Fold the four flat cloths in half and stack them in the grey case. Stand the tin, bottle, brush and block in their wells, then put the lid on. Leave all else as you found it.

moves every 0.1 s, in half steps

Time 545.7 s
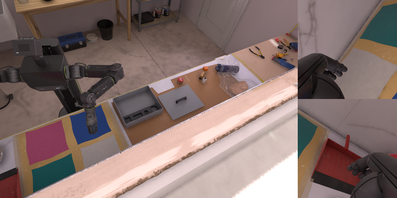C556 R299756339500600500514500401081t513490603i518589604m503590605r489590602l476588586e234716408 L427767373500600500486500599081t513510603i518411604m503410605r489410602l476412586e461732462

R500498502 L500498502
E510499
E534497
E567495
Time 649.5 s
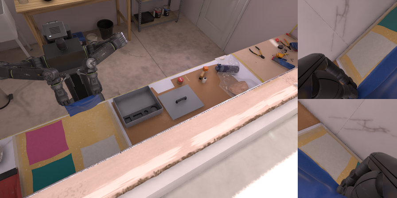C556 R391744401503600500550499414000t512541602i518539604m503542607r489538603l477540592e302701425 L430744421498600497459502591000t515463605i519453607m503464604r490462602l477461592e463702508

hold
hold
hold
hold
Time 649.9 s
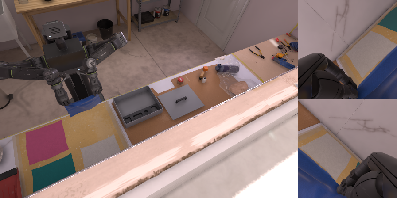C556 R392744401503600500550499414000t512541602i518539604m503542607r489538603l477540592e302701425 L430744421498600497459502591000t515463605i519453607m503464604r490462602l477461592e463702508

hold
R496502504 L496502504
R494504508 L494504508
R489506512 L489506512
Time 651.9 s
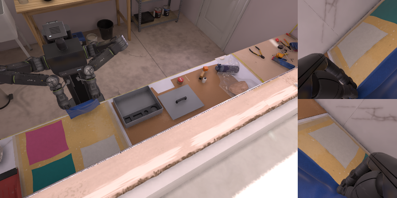C556 R386764405503600500551499414000t512541602i518538604m503542607r489538603l477540592e297707422 L424764425498600498458501591000t515463605i519453607m503464604r490462602l477461592e464706505

R519530467 L519530467
R520528465 L520528465
R519530467 L519530467
R516530468 L519530467
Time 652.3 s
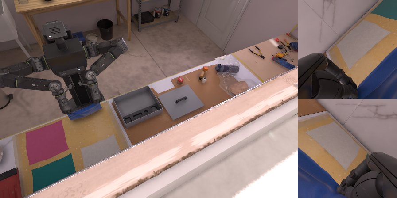C556 R389770399503600500551499414000t512541602i518538604m503542607r489538603l477540592e300710419 L427770419497600498458501591000t515463605i519453607m503464604r490462602l477461592e465709501

R515532470 L516532468
R515532470 L515532470
R515534470 L515534470
R515534470 L517534471
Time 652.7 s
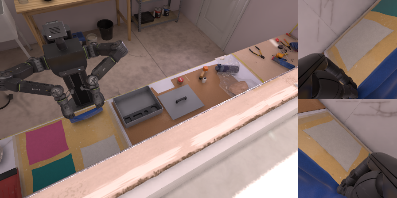C556 R392775394503600500551499414000t512541602i518538604m503542607r489538603l477540592e304713417 L430775414497600498458501591000t515463605i519453607m503464604r490462602l477461592e465712497

R515534470 L517534471
R515534470e523518489 L517534471e497518476
R515532470e523518489 L515532470
R515532470e525518490 L517532471
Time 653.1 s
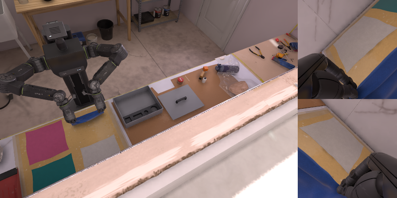C556 R394780389503600501551499414000t512541602i518538604m503542607r489538603l477540592e307716415 L433780409497600498458501591000t515463605i519453607m503464604r490462602l477461592e464715493

R515532470 L515532470
R515534470 L517534471
R516536468 L515536470
R516536468 L517536471
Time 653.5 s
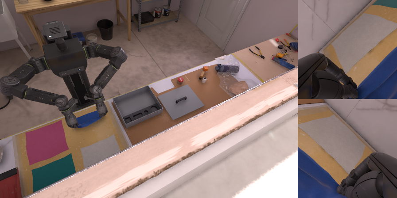C556 R398787383503600500551499414000t512541602i518538604m503542607r489538603l477540592e311720413 L436787403497600498458501591000t515463605i519453607m503464604r490462602l477461592e463719489

R517536471 L515536470
R517536471 L517536471
R515534470 L518534469
R516530468 L516530468
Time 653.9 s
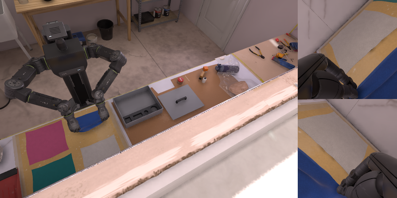C556 R401793378503600501551499414000t512541602i518538604m503542607r489538603l477540592e315725411 L439793398497600498458501591000t515463605i519453607m503464604r490462602l477461592e463724485

R516528468 L516528468e487522473
R518524464 L518522464
R521520463e533522497 L521520463
R523514458e537522498 L523514458
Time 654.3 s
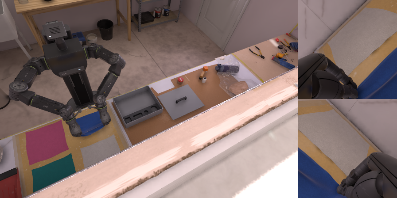C556 R403797372503600501551499414000t512541602i518538604m503542607r489538603l477540592e320729410 L441797392497600498458501591000t515463605i519453607m503464604r490462602l477461592e461727481

R523510458e536522500 L523512458
R516514468e530522499 L519514467
R509520482 L509520482
R499526497 L500526500
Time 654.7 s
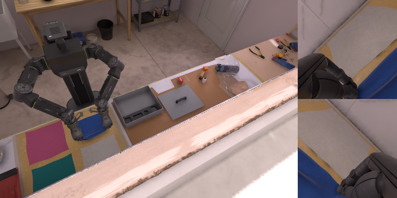C556 R407800366503600501551499414000t512541602i518538604m503542607r489538603l477540592e324732410 L445800386497600498458501591000t515463605i519453607m503464604r490462602l477461592e458731478

R495530511 L494530512498500499500
R490528520 L490528520
R488524523 L488524523
R486520522 L488518523
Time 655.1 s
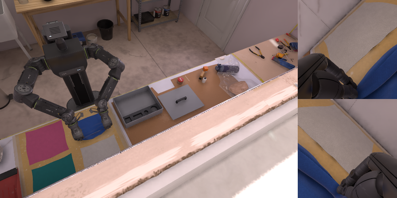C556 R405805369503600500551498414000t512541602i518538604m503542607r489538603l477540592e324733410 L443805389498600497458502591000t515463605i519453607m503464604r490462602l477461592e459733478

R486516522 L488516523
R488514519 L491514518
R492514516 L493514514
R495512511 L494512512
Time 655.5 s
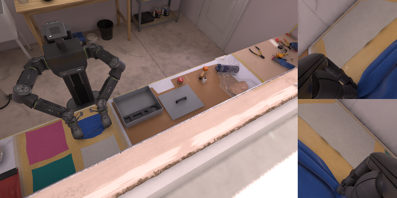C556 R404807371503600500551498414000t512541602i518538604m503542607r489538603l477540592e322734409 L442807391498600497458502591000t515463605i519453607m503464604r490462602l477461592e460734479

R495510509 L495510509
L496506507
Rt506531478
hold
hold
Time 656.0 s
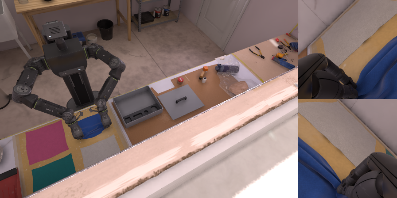C556 R403808372503600500551498414000t512542602i518539604m502542607r489538603l477540592e322735409 L441808392498600497458502591000t515463605i519453607m503464604r490462602l477461592e461734479

R501502498 L501500498
R503500495501500498500 L504498493e491500491
R506500488 L507498486e489500490
R509498482 L512496481
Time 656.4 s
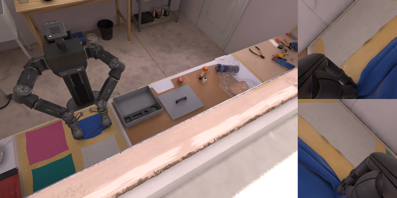C556 R404808371504600501551498414000t512542602i518539604m502542607r489538603l477540592e322735409 L442808391498600497458501591000t515463605i519453607m503464604r490462602l477461592e460734478

R510498480 L514496478
R511498479 L514498478
R511500479e521504504 L512498477
R511500479e521506504 L512498477
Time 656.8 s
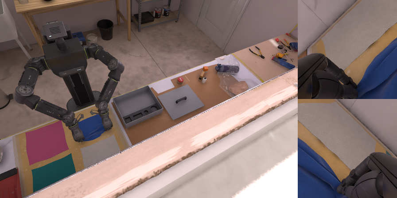C556 R406808367504600501551499414000t512542602i518539604m502542607r489538603l477540592e325736409 L445808387497600498458501591000t515463605i519453607m503464604r490462602l477461592e458735476

R511500479 L512498477
R511500479 L512500477
R509500482 L510500480
R507500486t506530479 L510500485t505458472l500499500
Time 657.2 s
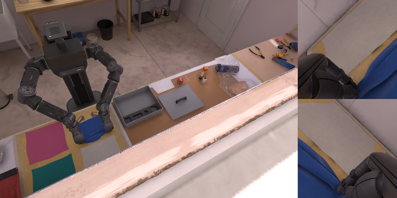C556 R408808364504600501551499414000t512542602i518539604m502542607r489538603l477540592e327737410 L446808383497600498458501591000t515463605i519453607m503464604r490462602l477461592e456737474

Rt504518489i498490494m502493494r500506501l498506501 Lt502470483i498518492m500500497r499494501l498494501
R503500495t501493501i500508501m501509498r498516501l498516501 L503500495t499496497i499498499m499483503r499486501l498486502
Rt500475503i500523502m500518499r499525501l500522500 Lt499515499i500487498m500478501r499476500l500478500
Rt500470503i500519501m500519499r500519499l502518499 Lt498526500i502486498m500480501l502481499
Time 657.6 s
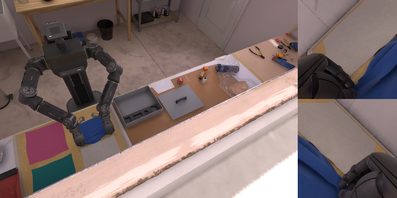C556 R408808362504600501551498414013t512529604i519553606m503556606r488558604l475558593e328738410 L447808381497600497458501591010t514468604i517445606m503446606r489443603l475443593e456738474

Rt501476502i499516500m500513499r502510498 Lt498526500i501487498m501485499r501490499l502489499
Rt500491500m500505499l501505499 L498498504t499513500i501495500m501492500r501496499l501495499
Rr501501500 Lt500503500i500499500m501497500
Rt500501500m500499500r500501500l500501500
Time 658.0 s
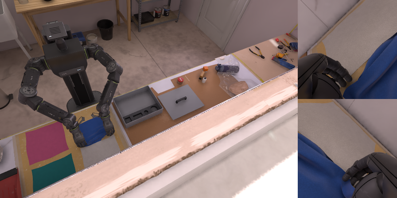C556 R408808362504600501551498414037t513514604i518564606m503564605r489564602l477566592e328738410 L447808381498600497458502591037t512486604i517436605m504436605r490436602l477435591e456738474

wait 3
L499498502
R500498500 L500498500
L500496500
R500498500 L500498500
R500498500 L500498500
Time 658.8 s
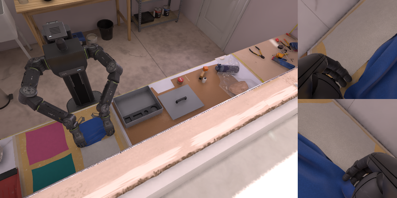C556 R409808362504600501551498414037t513515604i518564606m503564605r489564602l477566592e329738410 L447808381498600497458501591037t512485604i517436605m504436605r490436602l477435591e456738473

R500496500 L500498500
R500496500 L500496500
R500496500 L500496500
R500494500 L502494501
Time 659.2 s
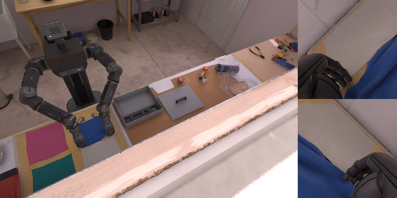C556 R409808361504600501551498414037t513515604i518564606m503564605r489564602l477566592e329738410 L448808381498600497458501591037t512485604i517436605m504436605r490436602l477435591e455738473

R500490500 L502488501
R499482502 L499482502
R498472504 L498472504
R496464507 L496464507
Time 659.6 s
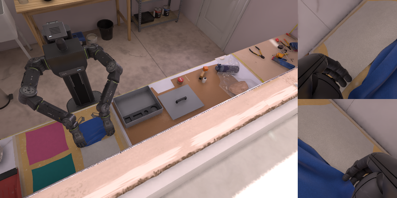C556 R409806361504600501551498414037t513515604i518564606m503564605r489564602l477566592e329737410 L448806381498600497458501591037t512485604i517436605m504436605r490436602l477435591e456737474

R494458512 L494458512e503474508
R490458520 L490458520e504468511
R486462527 L486462527
R481468533 L482468531
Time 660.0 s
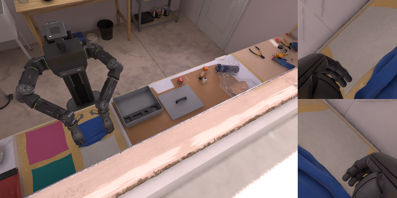C556 R408800363504600500551498414037t513515604i518564606m503564605r489564602l477566592e326733410 L447800382498600497458502591037t512485604i517436605m504436605r490436602l477435591e457732476

R480478535e479474503 L480478535
R483486534 L482486536
R487492525 L487492525
L493496514
